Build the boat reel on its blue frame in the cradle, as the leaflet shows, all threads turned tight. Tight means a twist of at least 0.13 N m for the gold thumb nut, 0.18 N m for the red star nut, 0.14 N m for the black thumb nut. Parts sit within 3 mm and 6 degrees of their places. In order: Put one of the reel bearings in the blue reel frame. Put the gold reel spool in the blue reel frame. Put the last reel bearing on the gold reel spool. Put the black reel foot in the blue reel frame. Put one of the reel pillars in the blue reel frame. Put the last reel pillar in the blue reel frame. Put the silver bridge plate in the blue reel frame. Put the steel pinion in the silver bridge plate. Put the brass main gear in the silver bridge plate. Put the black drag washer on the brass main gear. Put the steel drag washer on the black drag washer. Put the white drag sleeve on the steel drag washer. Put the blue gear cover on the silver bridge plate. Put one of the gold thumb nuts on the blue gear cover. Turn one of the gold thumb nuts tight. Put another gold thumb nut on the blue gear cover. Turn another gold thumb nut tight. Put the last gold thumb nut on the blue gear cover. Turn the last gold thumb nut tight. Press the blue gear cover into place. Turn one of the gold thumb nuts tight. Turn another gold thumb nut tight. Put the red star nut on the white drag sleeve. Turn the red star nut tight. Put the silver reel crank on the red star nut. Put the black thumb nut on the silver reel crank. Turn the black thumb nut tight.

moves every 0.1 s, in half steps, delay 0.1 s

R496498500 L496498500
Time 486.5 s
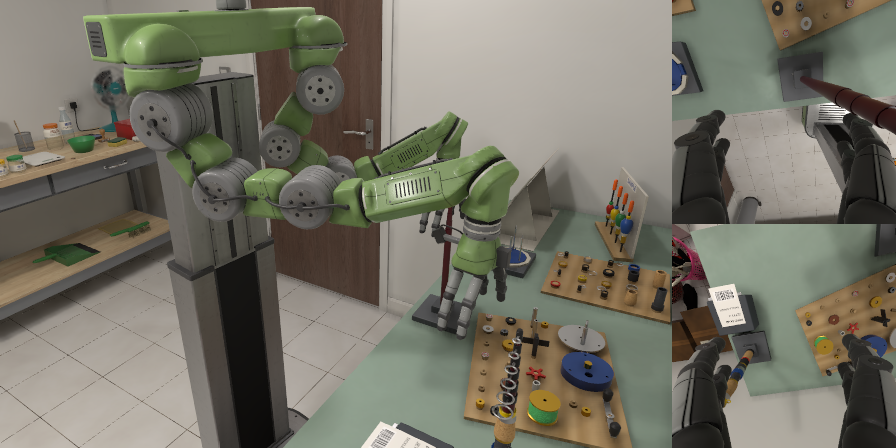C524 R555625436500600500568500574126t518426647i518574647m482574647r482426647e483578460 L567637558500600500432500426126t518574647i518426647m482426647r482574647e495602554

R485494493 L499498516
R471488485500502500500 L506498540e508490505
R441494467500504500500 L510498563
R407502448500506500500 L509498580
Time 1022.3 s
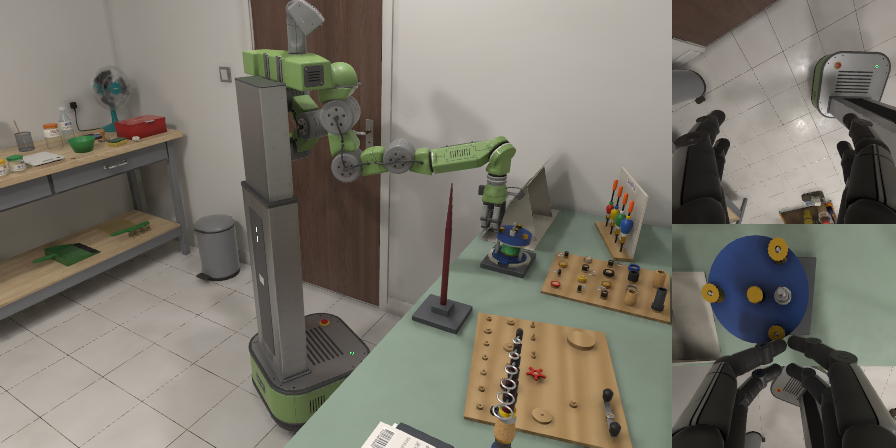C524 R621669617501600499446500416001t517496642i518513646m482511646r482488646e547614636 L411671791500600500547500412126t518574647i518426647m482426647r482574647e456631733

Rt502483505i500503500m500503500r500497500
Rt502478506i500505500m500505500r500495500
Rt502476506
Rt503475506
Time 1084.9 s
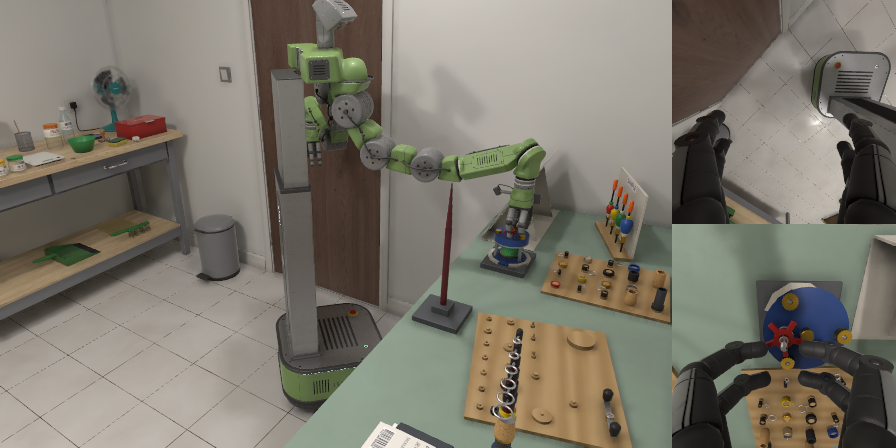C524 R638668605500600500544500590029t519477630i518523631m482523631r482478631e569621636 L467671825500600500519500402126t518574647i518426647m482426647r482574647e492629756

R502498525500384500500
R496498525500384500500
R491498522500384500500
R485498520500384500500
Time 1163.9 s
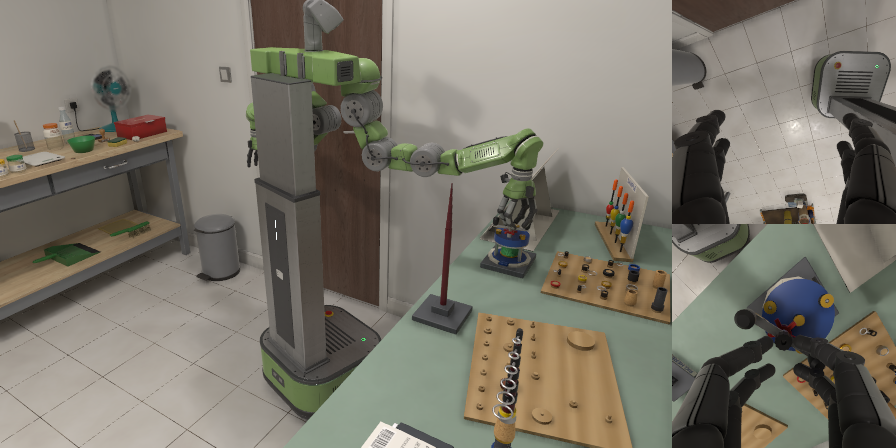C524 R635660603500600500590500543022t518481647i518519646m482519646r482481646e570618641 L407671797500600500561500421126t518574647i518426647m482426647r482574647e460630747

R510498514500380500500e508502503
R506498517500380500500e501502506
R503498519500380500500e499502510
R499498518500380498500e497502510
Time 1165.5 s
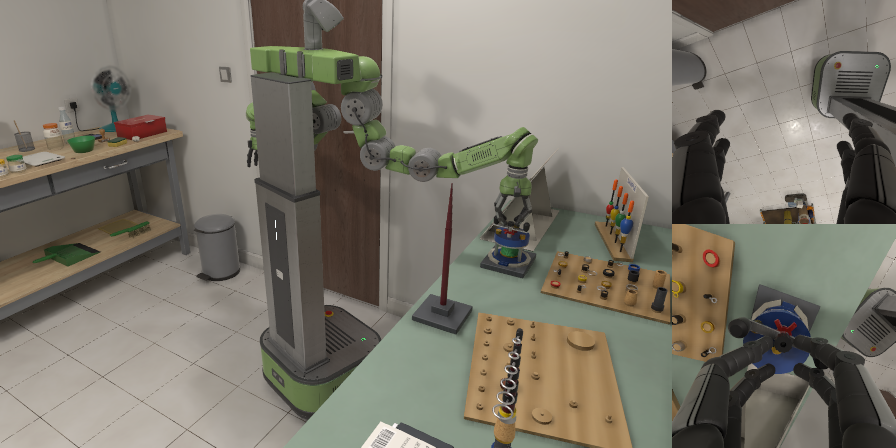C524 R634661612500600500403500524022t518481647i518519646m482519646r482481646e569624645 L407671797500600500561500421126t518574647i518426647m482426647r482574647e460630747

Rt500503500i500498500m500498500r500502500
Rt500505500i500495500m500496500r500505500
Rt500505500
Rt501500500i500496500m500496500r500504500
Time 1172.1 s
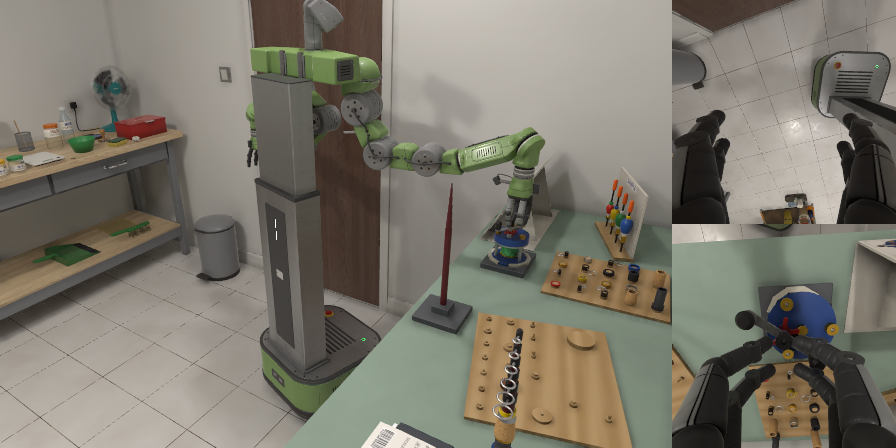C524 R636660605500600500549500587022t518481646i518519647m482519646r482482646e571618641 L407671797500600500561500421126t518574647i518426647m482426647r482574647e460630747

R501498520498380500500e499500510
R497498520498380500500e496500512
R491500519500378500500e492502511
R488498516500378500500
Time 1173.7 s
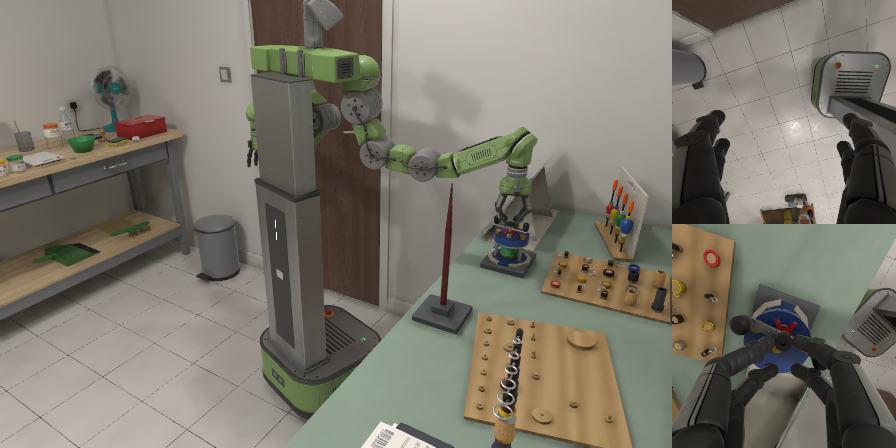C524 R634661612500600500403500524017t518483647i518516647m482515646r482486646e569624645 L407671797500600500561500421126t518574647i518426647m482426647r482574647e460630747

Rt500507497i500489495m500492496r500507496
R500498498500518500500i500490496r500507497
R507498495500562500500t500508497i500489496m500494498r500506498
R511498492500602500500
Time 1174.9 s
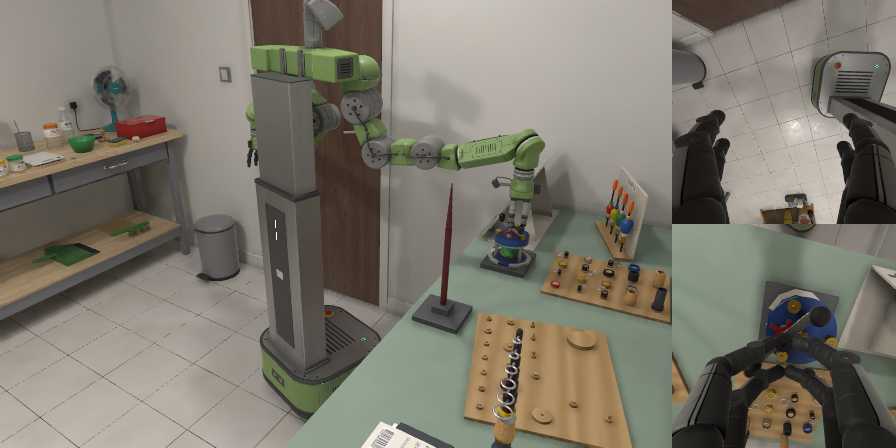C524 R636661605500600500556500583015t518484646i518515647m482507643r482493643e570611642 L407671797500600500561500421126t518574647i518426647m482426647r482574647e460630747

R483496489500620500500
R481498493500620500500e486492500
R479498495500622498500e486502502
R478498499500622500500e485506504
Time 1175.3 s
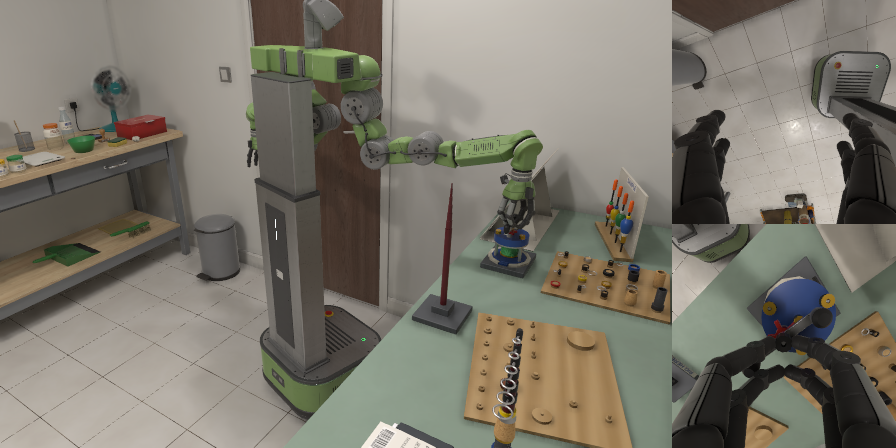C524 R633661603500600500599500511015t518484646i518515647m482507643r482493643e567609642 L407671797500600500561500421126t518574647i518426647m482426647r482574647e460630747

R479498503500620500500e485504506
R481496507500620500500e485506508
R482496512500620500500e484502510
R484498514502622500500e486502510 Le500500500
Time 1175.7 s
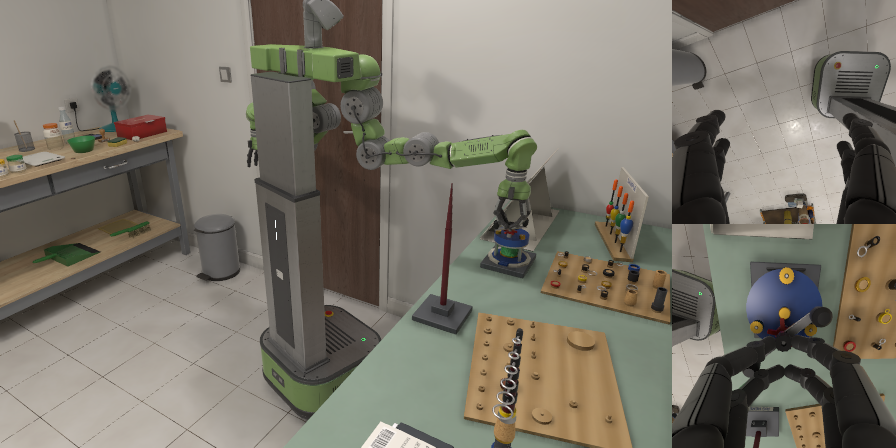C524 R630661604500600500580500440015t518485646i518515647m482507643r482493643e565610643 L407671797500600500561500421126t518574647i518426647m482426647r482574647e460629747

R488498516502622500500e488500510 Le500502500
R491498519500622500500
R495496520500620500500e494500511
R499496518500620500500e499506508
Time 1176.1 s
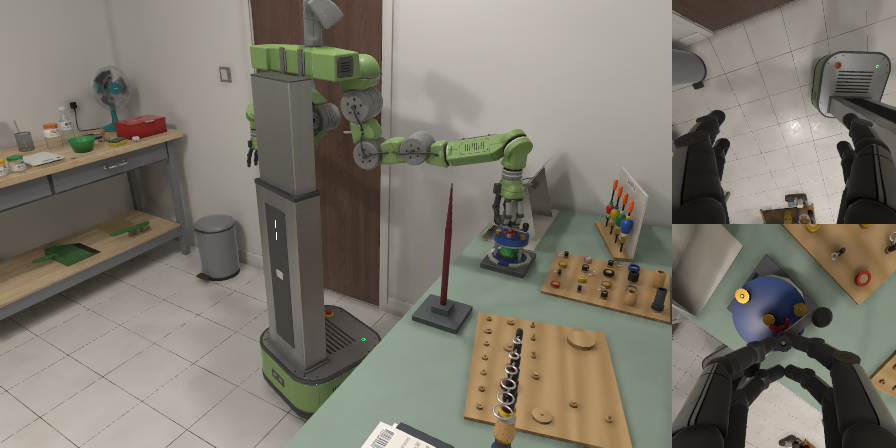C524 R628661607500600500506500400015t518484646i518515647m482507643r482493643e562609645 L407671797500600500561500421126t518574647i518426647m482426647r482574647e460630747

R503498519500622500500e501506506
R506496515500604500500t500504499i500493498m500499500r500501500
R503496508500558500500t500501500i500499500m500499500r500501500
Rt500499500i500501500m500501500r500499500
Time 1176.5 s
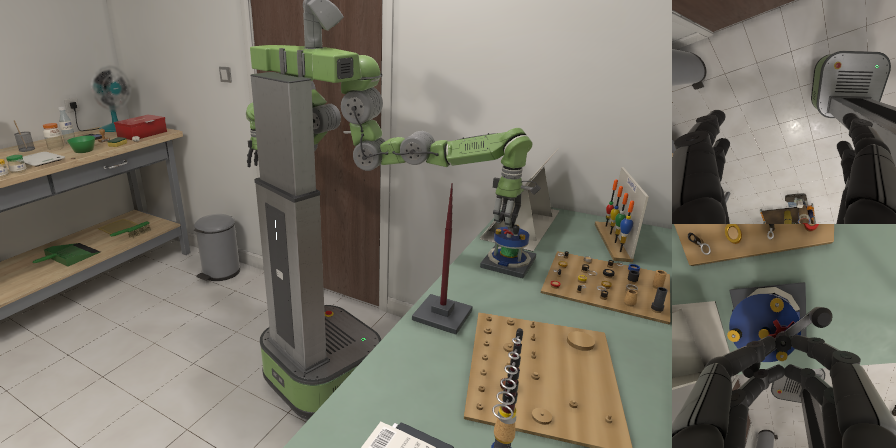C524 R629661611500600500433500426016t518484647i518516647m482507644r482493644e562609647 L407671797500600500561500421126t518574647i518426647m482426647r482574647e460630747

R498498502500502498500t500499500i500502500m500502500r500498500
Rt500498500i500502500m500503500r500497500
Rt500498500i500502500m500503500r500497500
hold
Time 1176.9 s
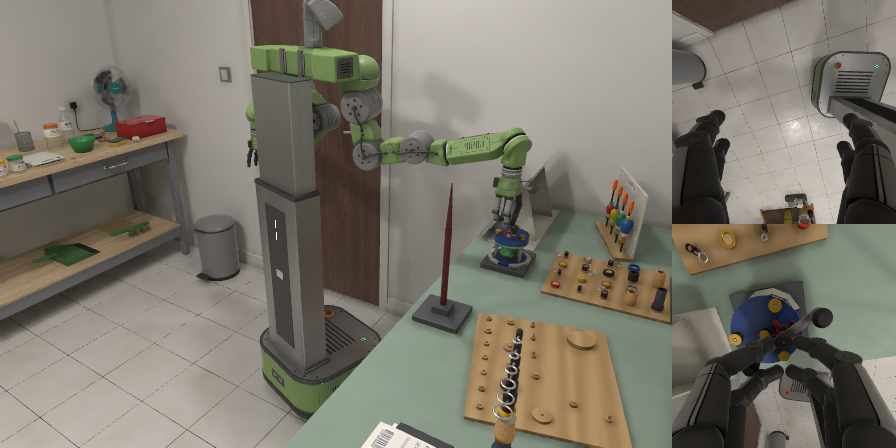C524 R629661611500600500432500426020t518482647i518518647m482509644r482491644e562609647 L407671797500600500561500421126t518574647i518426647m482426647r482574647e460630747

Rm500505501r500494501
Rm500506502r500493502
Rm500506502r500493502
Rm500505502r500495502
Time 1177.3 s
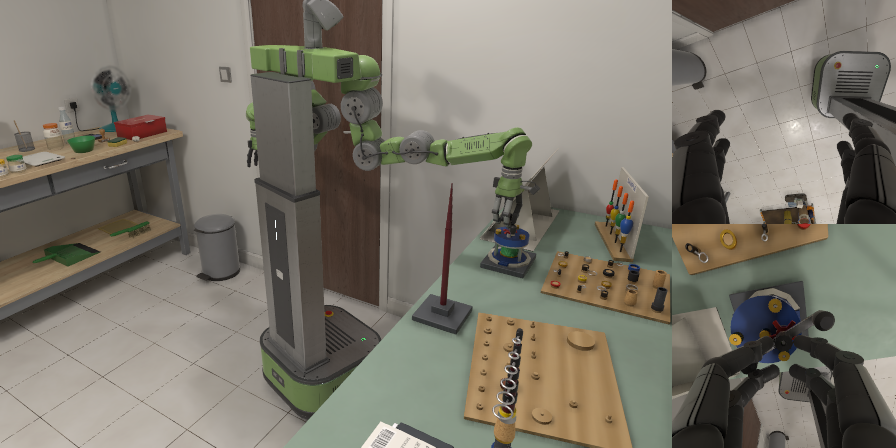C524 R629661611501600500432500426022t518481647i518519647m482515645r482484645e562609647 L407671797500600500561500421126t518574647i518426647m482426647r482574647e460630747

hold
Rm500502501
hold
Rr500499500
Rm500501500
hold
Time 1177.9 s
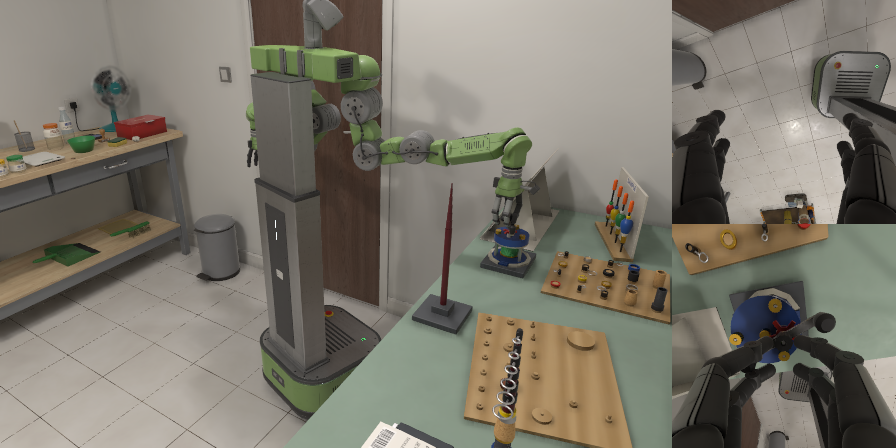C524 R629661611501600500432500426022t518481647i518519647m482518646r482482646e562609647 L407671797500600500561500421126t518574647i518426647m482426647r482574647e460630747

hold
R498500500
hold
hold
hold
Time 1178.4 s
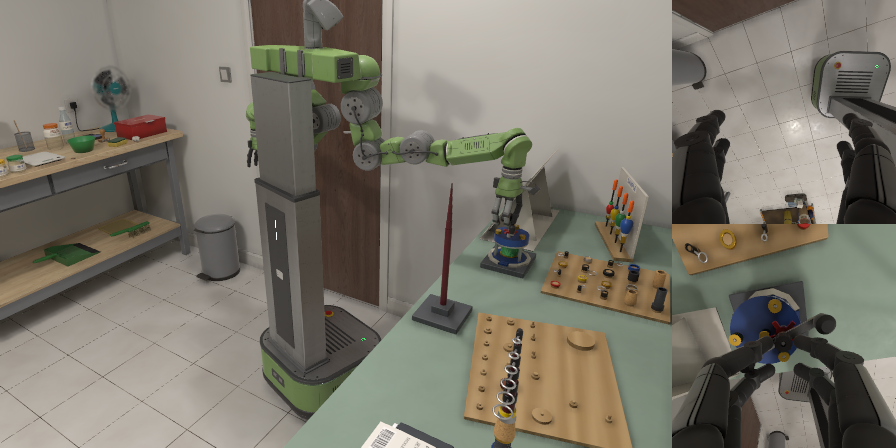C524 R629661611501600500432500426022t518481647i518519647m482519646r482481646e562609647 L407671797500600500561500421126t518574647i518426647m482426647r482574647e460630747

R495494495500452500500
R490488488500404500500
R490490484500382500500
R494496483498382500500
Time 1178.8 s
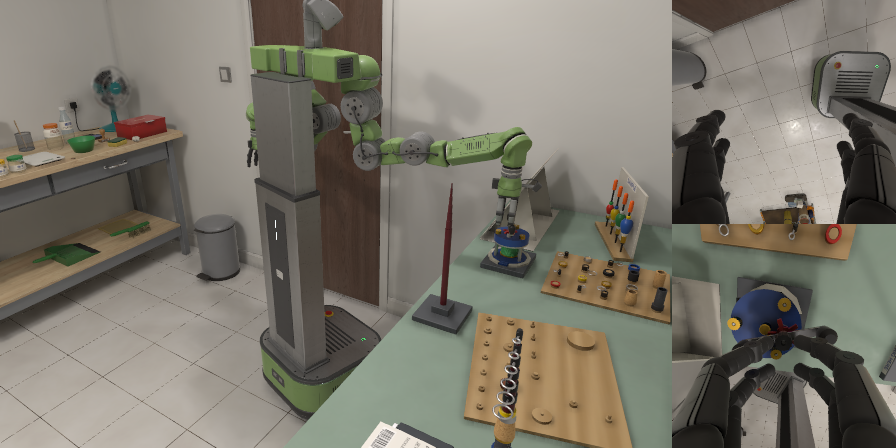C524 R628660609500600500470500405022t518481647i518519647m482519646r482481646e562610646 L407671797500600500561500421126t518574647i518426647m482426647r482574647e460630747

R498500484498382500500
R502498484500380500500
R506498485500380500500
R510498485500380500500
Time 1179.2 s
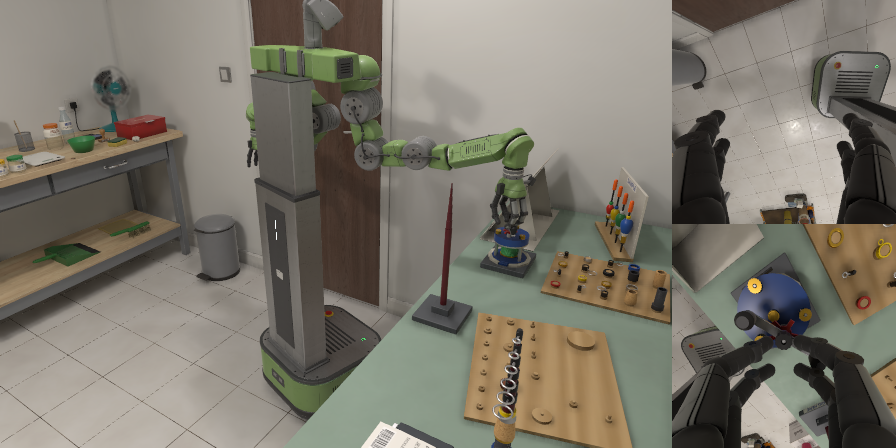C524 R629660605500600500561500421022t518481647i518519647m482519646r482481646e564614643 L407671797500600500561500421126t518574647i518426647m482426647r482574647e460630747

R512498490500380500500
R513498494498380500500
R516498498498382500500
R516498500500382500500
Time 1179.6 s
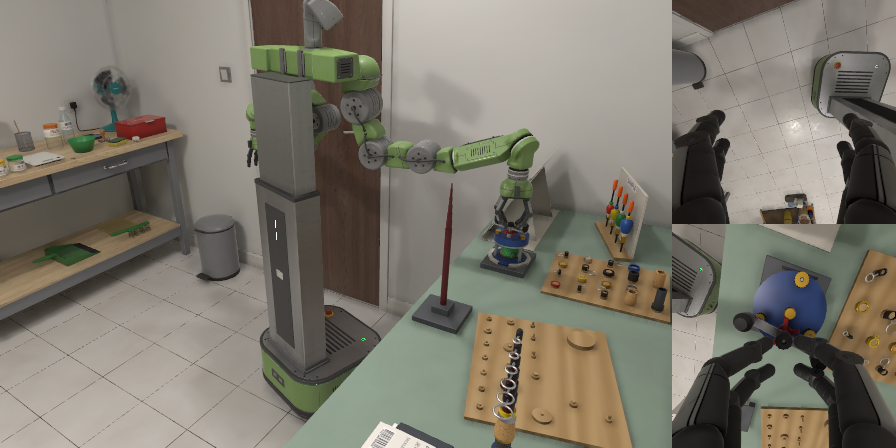C524 R632660603500600500599500484022t518481647i518519647m482519646r482481646e567616642 L407671797500600500561500421126t518574647i518426647m482426647r482574647e460630747

R516498504500380500500
R513498508500380498500
R512496512500380498500
R510498516500380500500
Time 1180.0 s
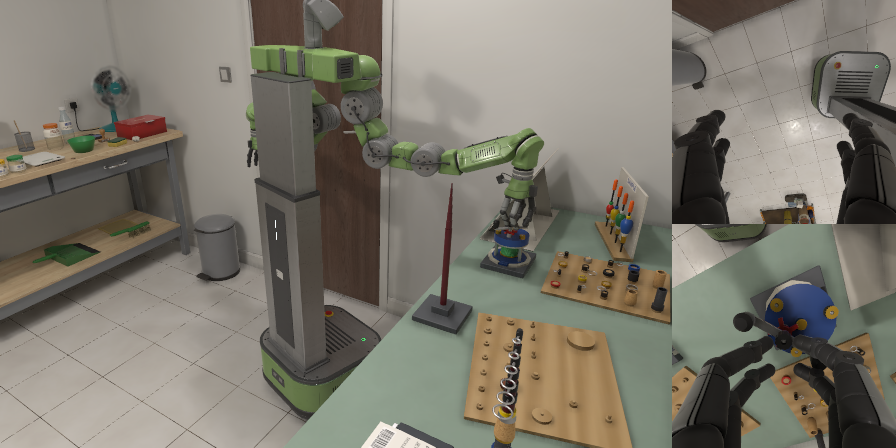C524 R635660604500600500577500564022t518481647i518519647m482519646r482481646e570618641 L407671797500600500561500421126t518574647i518426647m482426647r482574647e460630747

R508498517498382500500e507506507
R503498519498382500500e503500510
R497498518500380500500
R495498520500380500500
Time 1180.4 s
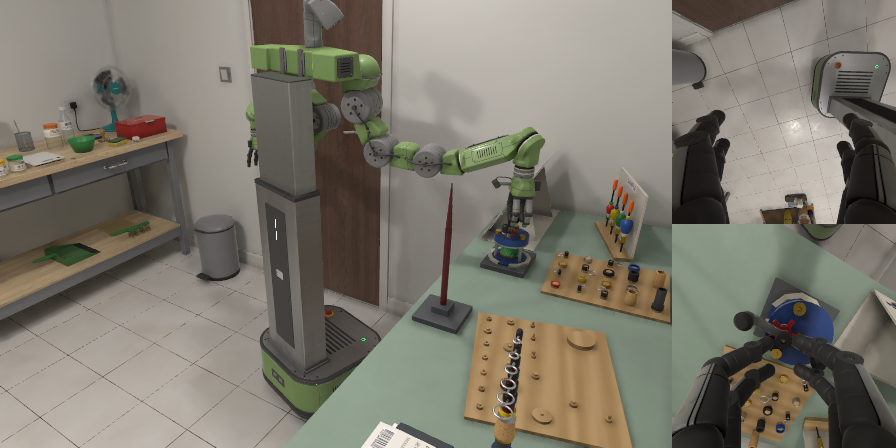C524 R637660608500600500502500600022t518481647i518519647m482519646r482481646e572619642 L407671797500600500561500421126t518574647i518426647m482426647r482574647e460630747

R491498517500380500500
R488498514500380500500
R484498512500382500500
R482500512500382500500
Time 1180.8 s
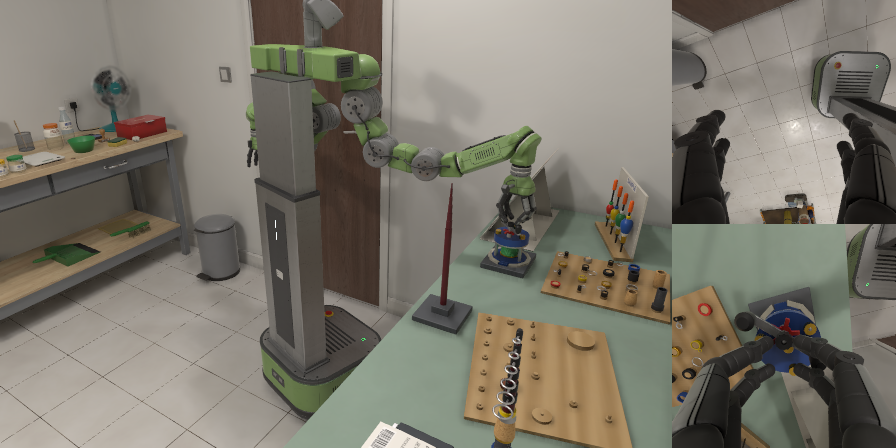C524 R636660611500600500425500566022t518481647i518519647m482519646r482481646e571623644 L407671797500600500561500421126t518574647i518426647m482426647r482574647e460630747

R481502507500380500500
R481506503500388500500
R486506502500430500500
R492502501500472500500
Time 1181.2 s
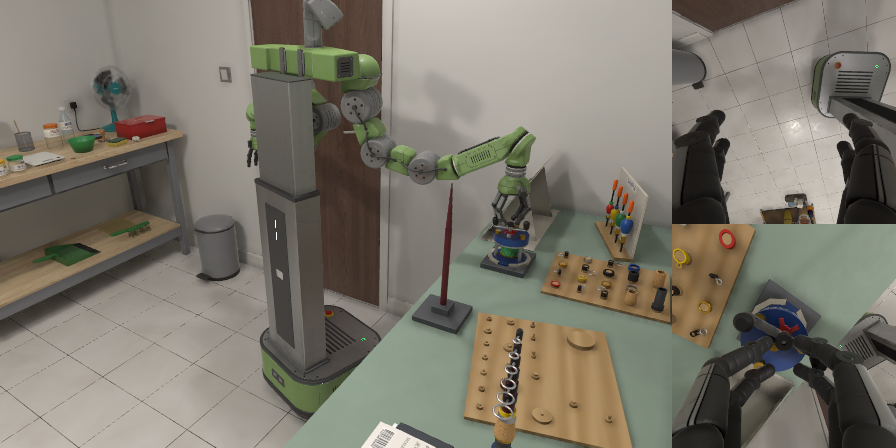C524 R632661612500600500400500492022t518481647i518519647m482518646r482481646e569626645 L407671797500600500561500421126t518574647i518426647m482426647r482574647e460630747

R498500500
hold
hold
hold
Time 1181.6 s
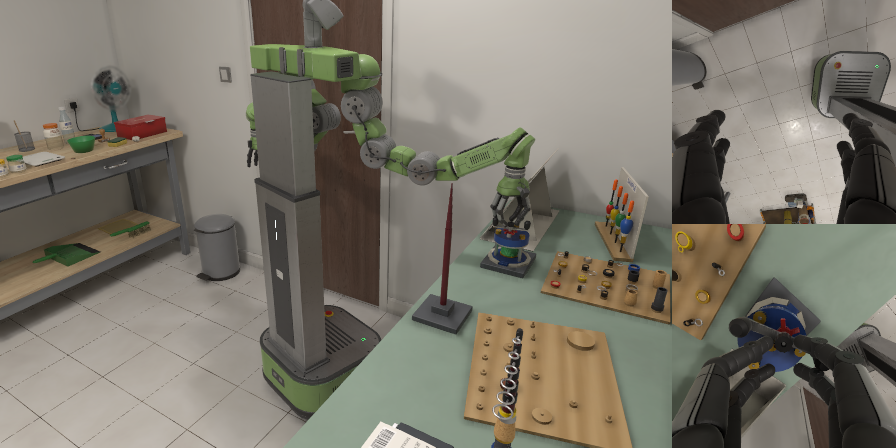C524 R632662612500600500401500487022t518481647i518519647m482519646r482481646e568627645 L407671797500600500561500421126t518574647i518426647m482426647r482574647e460630747

hold
hold
Rt500504499i500495499m500497500r500503500
Rt500506499i500494499m500496500r500504500
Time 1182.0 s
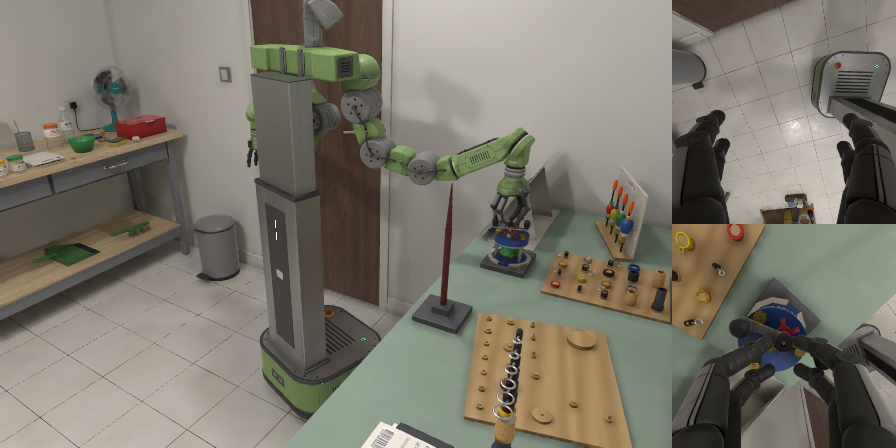C524 R632661612500600500401500487021t518481647i518518647m482519646r482481646e568627645 L407671797500600500561500421126t518574647i518426647m482426647r482574647e460630747

Rt500505500r500504500
Rt501500500i500499500m500499500r500501500
Rt500503499i500494498m500496499r500504499
Rt500507497i500489496m500492497r500508497
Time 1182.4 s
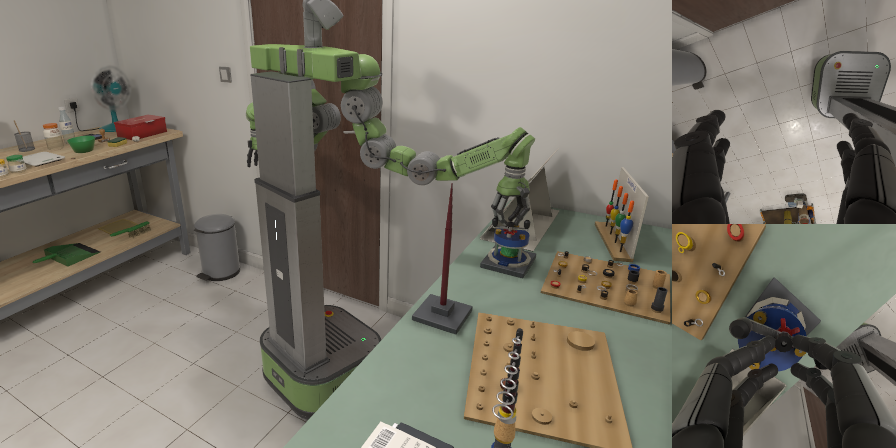C524 R632661612500600500401500487017t518483647i518517647m482515646r482485646e568627645 L407671797500600500561500421126t518574647i518426647m482426647r482574647e460630747

R500498502500510500500
R506496501500550500500t500508497i500488496m500493497r500507497
R512496500500590500500m500496499
R515496496500610500500
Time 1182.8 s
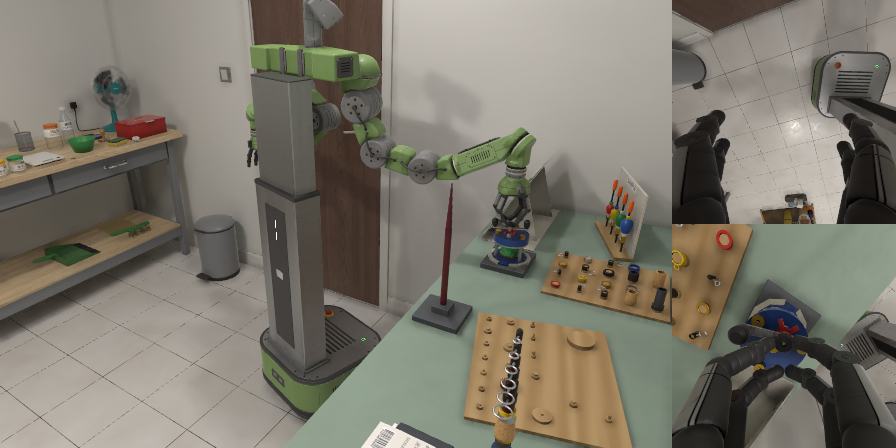C524 R633661612500600500400500510015t518484646i518516647m482508643r482493643e569626645 L407671797500600500561500421126t518574647i518426647m482426647r482574647e460630747

R513496492500612498500m500499500
R512496490498612498500
R508496487500612500500
R506496487500612500500
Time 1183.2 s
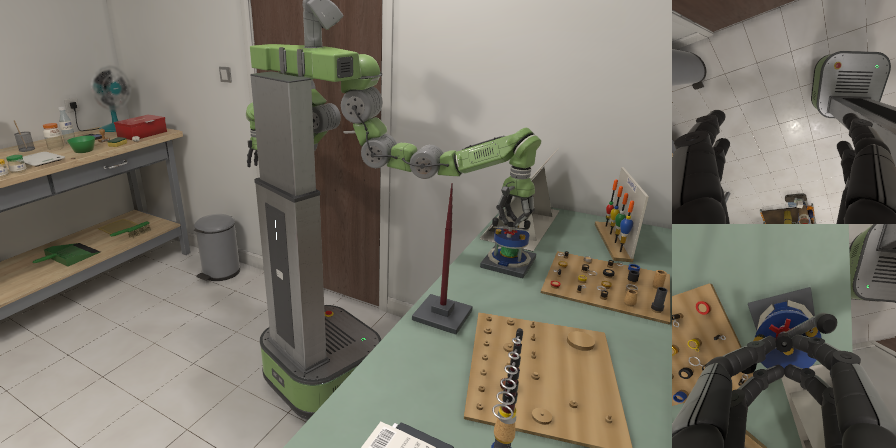C524 R636661610500600500438500579015t518485646i518516647m482507644r482493643e570621644 L407671797500600500561500421126t518574647i518426647m482426647r482574647e460630747

R502498484500614500500
R500496484500614500500
R496496483500612500500
R492496485498612500500
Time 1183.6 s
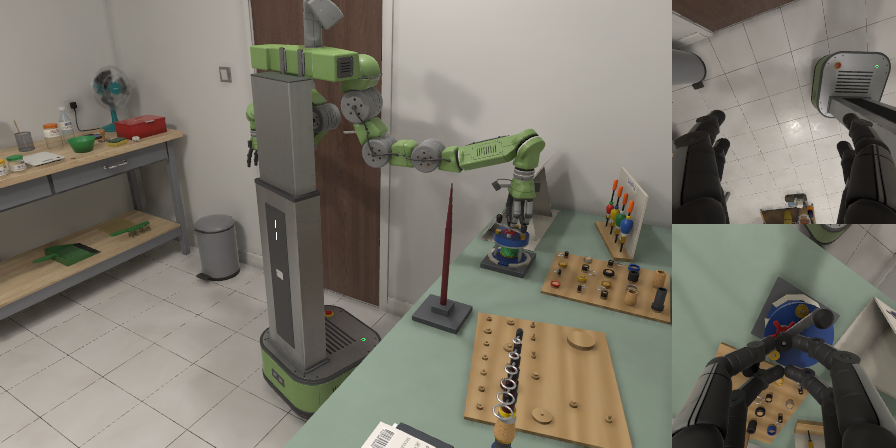C524 R637661606500600500525500597015t518485646i518516647m482507644r482493643e571614642 L407671797500600500561500421126t518574647i518426647m482426647r482574647e460630747

R488496486498612500500
R486496488500612500500
R485498490500602500500t500505498i500492497r500501500
R491498495500564500500t500501499i500497499e492476499 Le500502500
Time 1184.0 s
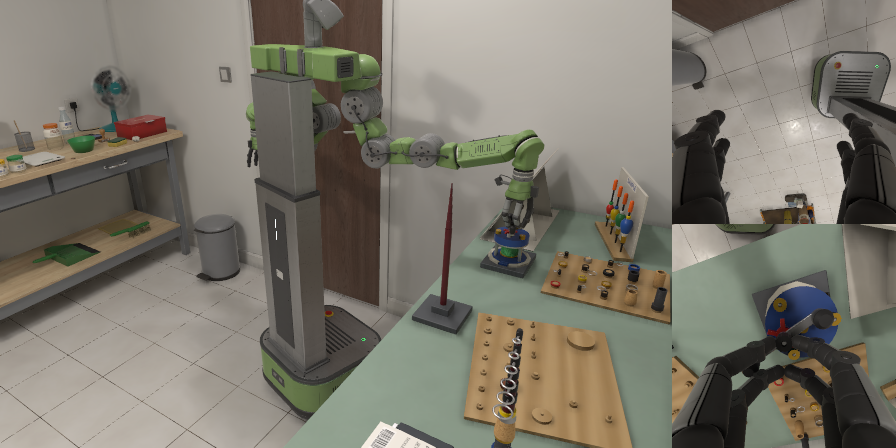C524 R635661604500600500586500551015t518485646i518516647m482507644r482493643e569610642 L407671797500600500561500421126t518574647i518426647m482426647r482574647e460630747

Rt500499500i500501500m500501500r500499500
R496496499t500499500i500501500m500502500r500498500
Rt500499500i500502500m500503500r500497500
Rt500498500i500502500m500503500r500497500
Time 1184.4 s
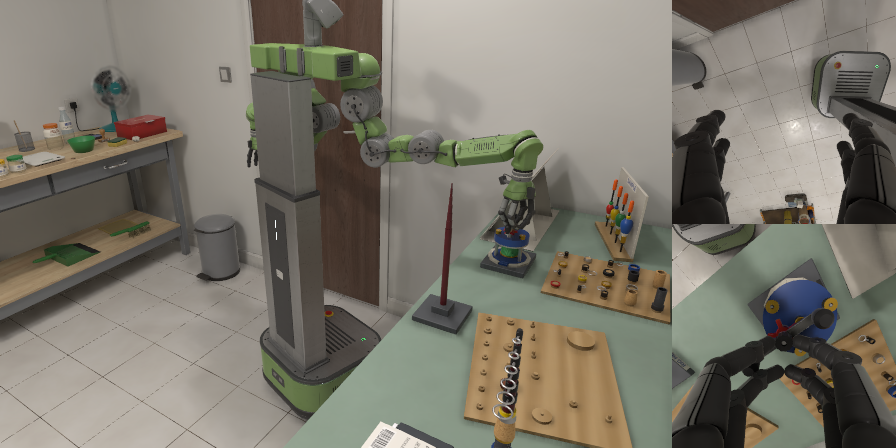C524 R634661603500600500591500541019t518483647i518518647m482509644r482491643e568608642 L407671797500600500561500421126t518574647i518426647m482426647r482574647e460630747

Rt500498500
R498498502t500499500
R500498502500490498500m500504501r500496501
R505492507500450498500m500506502r500494502
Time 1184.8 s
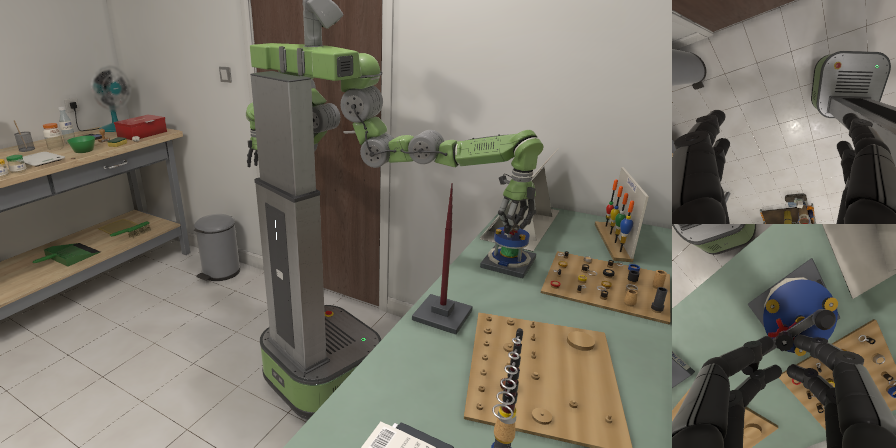C524 R635661603500600500591500542022t518481647i518519647m482511644r482489643e568608642 L407671797500600500561500421126t518574647i518426647m482426647r482574647e460630747

R509490509500408500500i500500499m500507502r500494502
R510496514500388500500m500505502r500495502
R506506515500394500500m500503501
R503504510498434500500m500502501r500498501
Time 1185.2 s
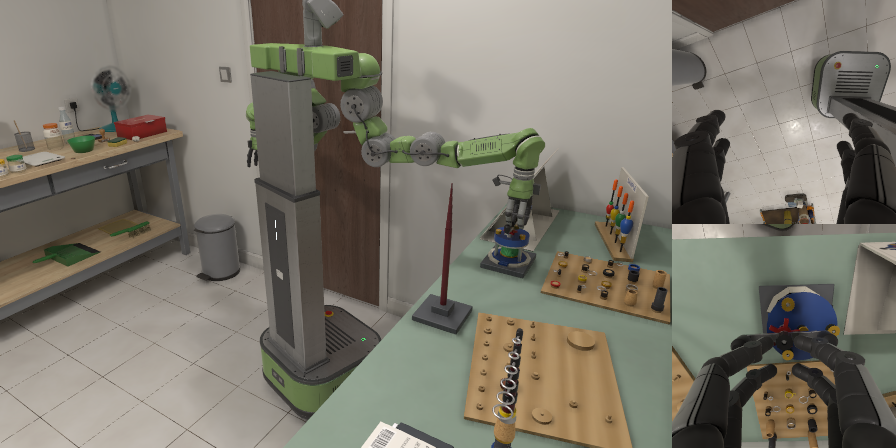C524 R637661605500600500548500588022t518481647i518519646m482517646r482483646e570609642 L407671797500600500561500421126t518574647i518426647m482426647r482574647e460630747

hold
R498498502
hold
Rt500503500i500497500m500497500r500503500
Rt500505500i500496500m500495500r500504500
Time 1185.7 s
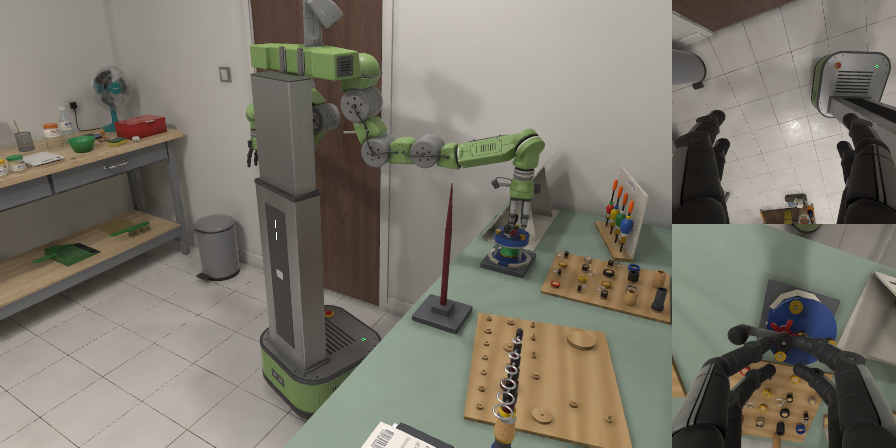C524 R637661606500600500530500595022t518481647i518519646m482518646r482482646e570611643 L407671797500600500561500421126t518574647i518426647m482426647r482574647e460630747

R498498500502506500500t500505500i500496500r500504500
R497498495502532500500t500501500i500495500r500503500
R493498493500558500500t500503499i500496499m500497499r500503499
R491498493500572500500t500507497i500491496m500493497r500507497
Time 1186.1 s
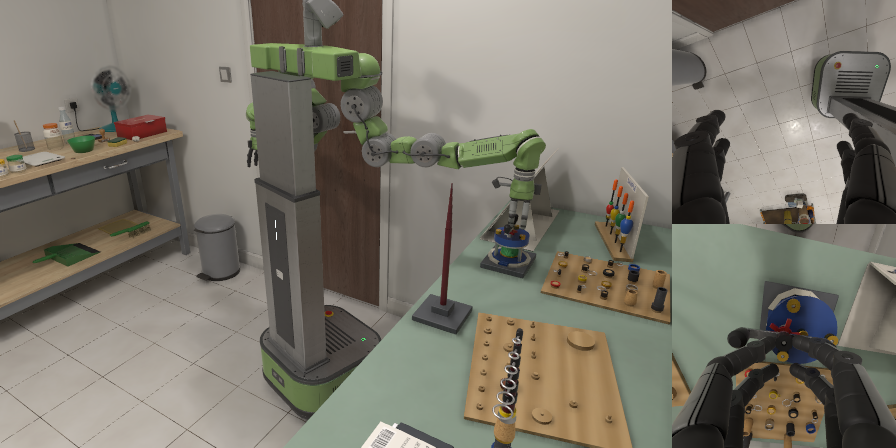C524 R637661605500600500550500587017t518484647i518517647m482513646r482486646e570610642 L407671797500600500561500421126t518574647i518426647m482426647r482574647e460630747

R491498493500576500500t500510496i500487494m500489495r500511495
R489498492500574500500
R489496494500568500500t500510496i500487495m500493497r500507497e492500499
R492496497500542500500e496504499
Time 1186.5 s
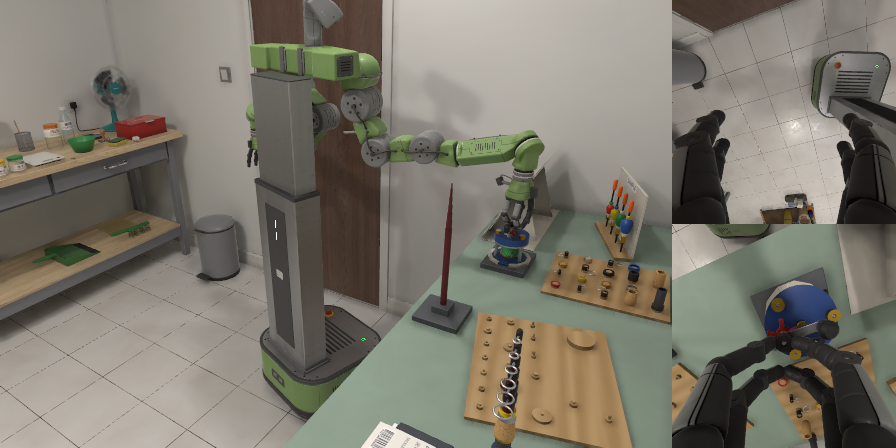C524 R635661604500600500583500555015t518485646i518516646m482506643r482493643e569608642 L407671797500600500561500421126t518574647i518426647m482426647r482574647e460630747

Re498502500
hold
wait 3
R498496500
hold
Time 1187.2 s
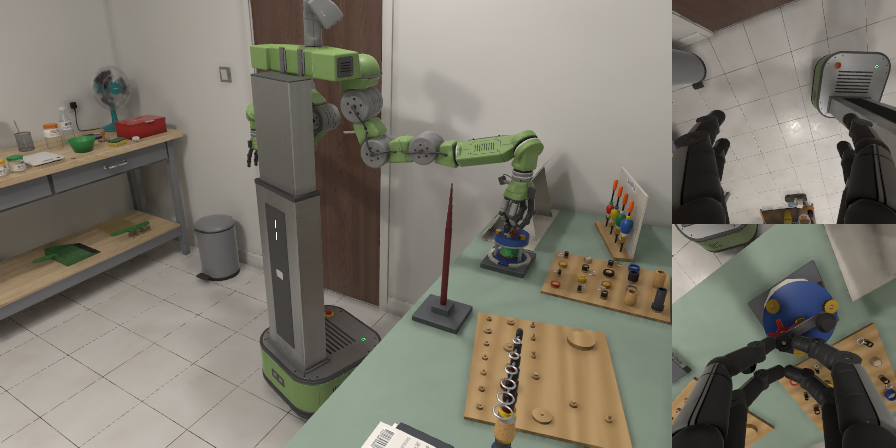C524 R635661603500600500589500545014t518485646i518516646m482506643r482494643e568608642 L407671797500600500561500421126t518574647i518426647m482426647r482574647e460630747

hold
Rt500507497i500491497m500497499r500503499
Rt500502500i500497500m500499500r500501500
Rt500499500i500501500m500501500r500499500
Rt500499500i500501500m500501500r500499500
Rt500498500i500502500m500502500r500498500
Rt500498500i500502500m500503500r500497500
hold
R498498502m500505501r500495501
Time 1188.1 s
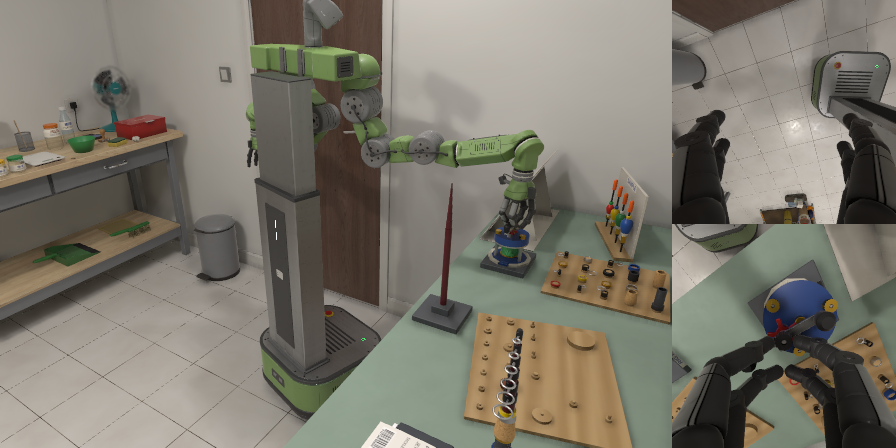C524 R635661603500600501590500545020t518482647i518519647m482509643r482491643e569608641 L407671797500600500561500421126t518574647i518426647m482426647r482574647e460630747

Ri500500499m500507502r500494502
Ri500499500m500507503r500493503
R500496502500490500500i500499500m500506502
R503492505498452500500i500500501r500496501
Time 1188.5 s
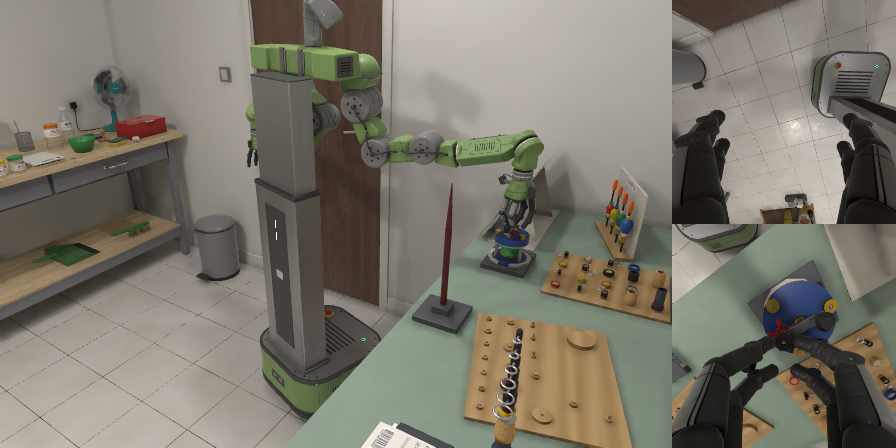C524 R635661603500600501588500547021t518481647i518519646m482516646r482484646e569608641 L407671797500600500561500421126t518574647i518426647m482426647r482574647e460630747

R509490509498412498500
R510496514500392498500i500501500
R506504515500400500500t501504500i500496500m500498501r500503501
R503504508500438500500t501506500i500494500m500496501
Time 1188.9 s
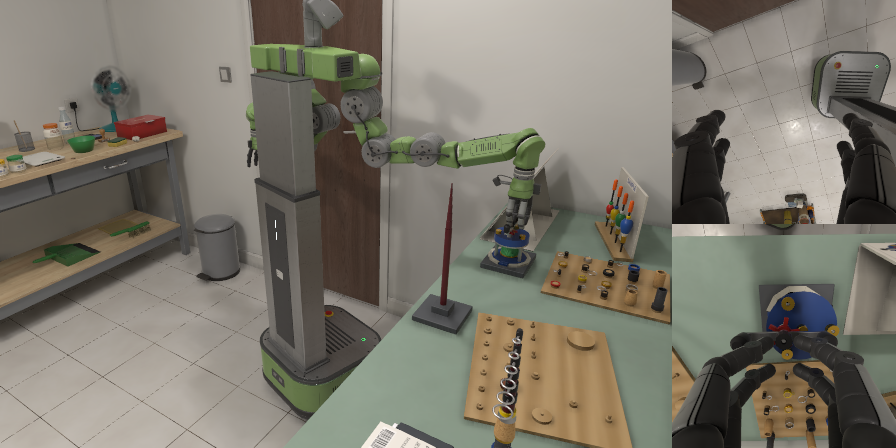C524 R637661605500600500547500588021t518481647i518519647m482518646r482482646e570610642 L407671797500600500561500421126t518574647i518426647m482426647r482574647e460630747

R499500504500476500500m500496500r500504500
Rt500500499i500499500m500494500r500506500
Rt500503499i500495498m500497499r500503499
Rt500509496i500487495m500491496r500509496
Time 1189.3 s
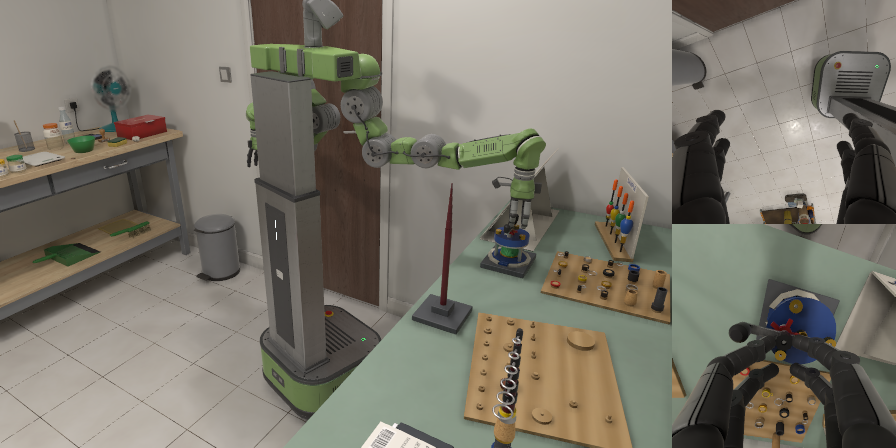C524 R637661606500600500530500595017t519484647i518517648m482513647r482487647e570611642 L407671797500600500561500421126t518574647i518426647m482426647r482574647e460630747

Rt500515495i500480492m500485493r500515493
Rt500516493i500477490m500483492r500517492
Ri500478490m500488494r500512494
Rr500511495
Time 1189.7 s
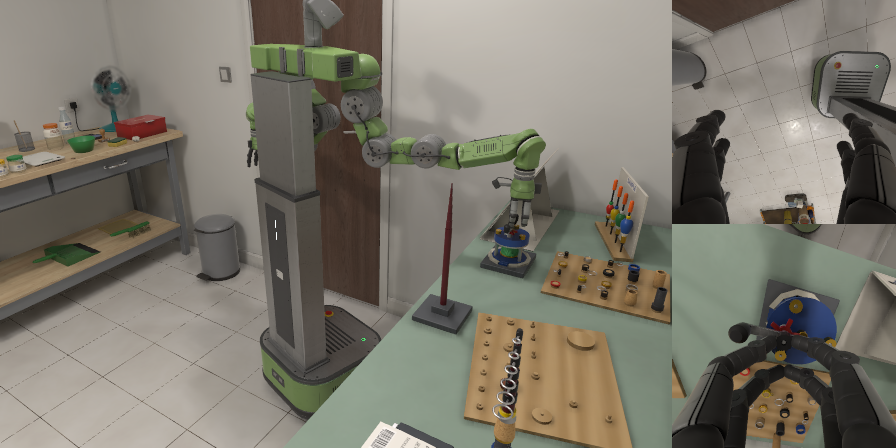C524 R637661606500600500530500595014t519486647i518516647m482506643r482494643e570611642 L407671797500600500561500421126t518574647i518426647m482426647r482574647e460630747

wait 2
R498498500500504500500
R496498497500524500500
R495498495500542500500
R493498493500552500500
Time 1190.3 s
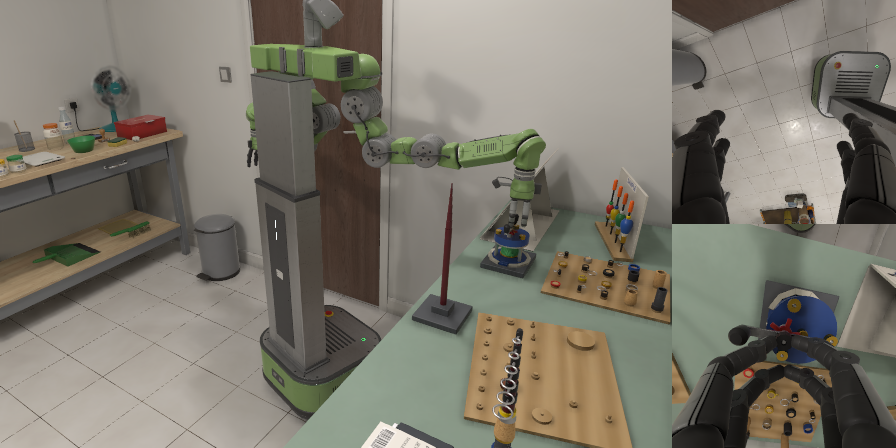C524 R637661605500600500545500589014t519486647i518515647m482506643r482494643e570611642 L407671797500600500561500421126t518574647i518426647m482426647r482574647e460630747

R495498495500548500500
R496498497500530500500
hold
hold
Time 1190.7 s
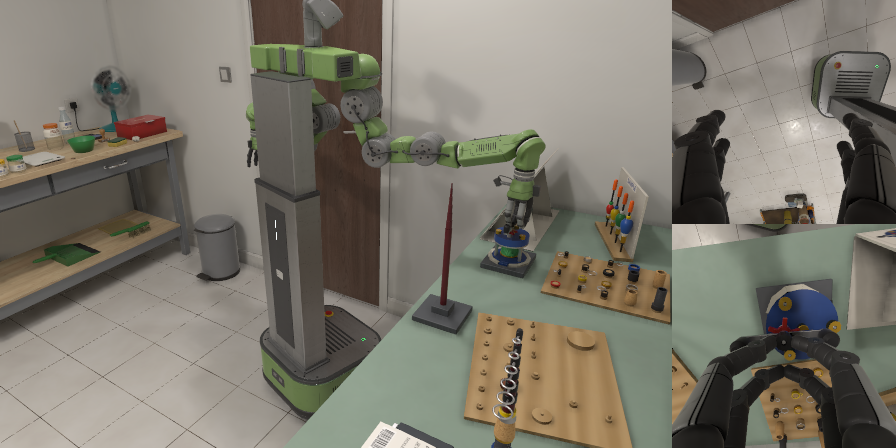C524 R636661605500600500564500577013t519486647i518515647m482506643r482494643e570609642 L407671797500600500561500421126t518574647i518426647m482426647r482574647e460630747

hold
hold
R494498499500524500500
R492498497500544500500
R494498497500534500500
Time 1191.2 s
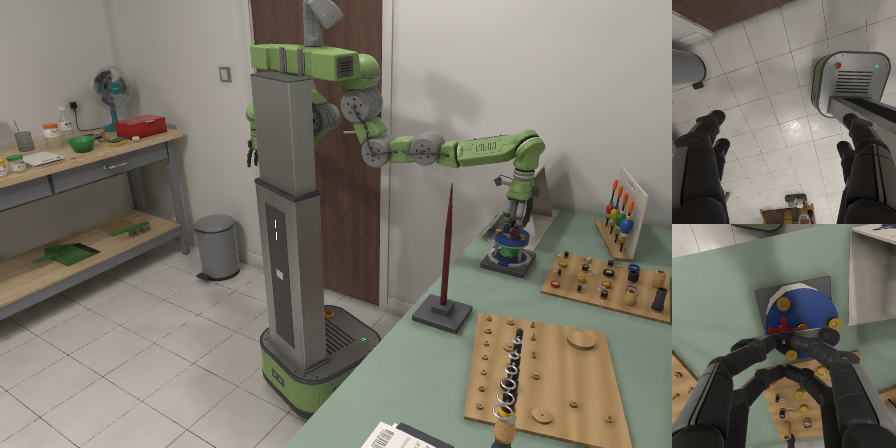C524 R636661604500600500575500567013t519486647i518515647m482506643r482494643e569608642 L407671797500600500561500421126t518574647i518426647m482426647r482574647e460630747

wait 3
Rt500508497i500489496m500494498r500505498
Rt500501500i500499500m500499500r500501500
Rt500499500i500501500m500501500r500499500
Rt500498500i500502500m500502500r500498500
Rt500498499m500502499r500498499
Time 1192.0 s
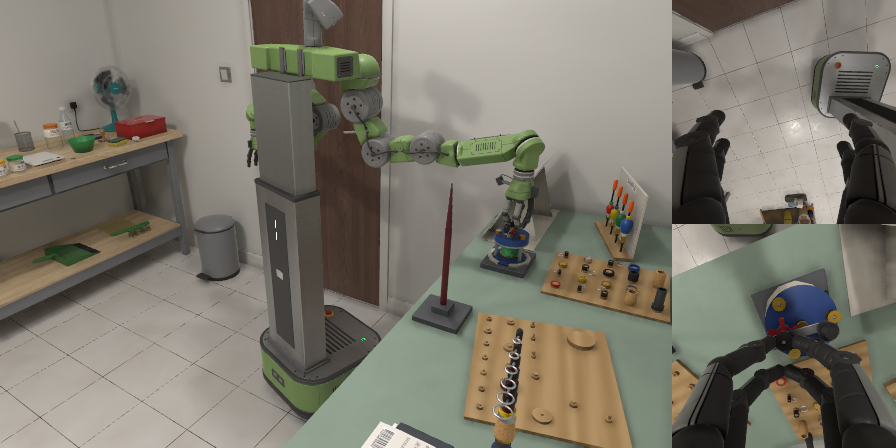C524 R636661604500600500578500562018t519483647i518517647m482508644r482492644e569608642 L407671797500600500561500421126t518574647i518426647m482426647r482574647e460630747

Rt500498500i500502500m500503500r500497500
Rt500497500i500503500m500503500r500497500
Rt500498500i500502500m500505501r500495501
Rt500499500m500506502r500494502
Ri500500499m500507502r500493502
